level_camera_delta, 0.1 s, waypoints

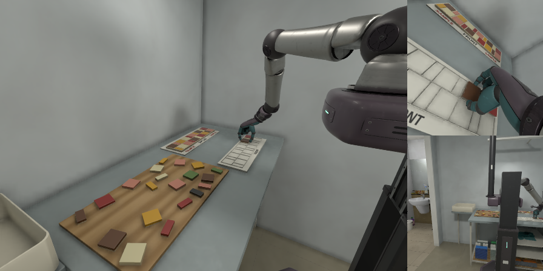R 253 383 987, 0 100 0, -88 0 47, 26, tips 15 18 124, 15 74 125, 6 45 63, -10 43 56, -22 42 51. Base. Camera 1212, 1 35 94, 100 -2 0

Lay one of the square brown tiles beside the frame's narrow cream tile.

R500502500501501500503t500496500i500503500m500500500r500500500l501499501 B500500500
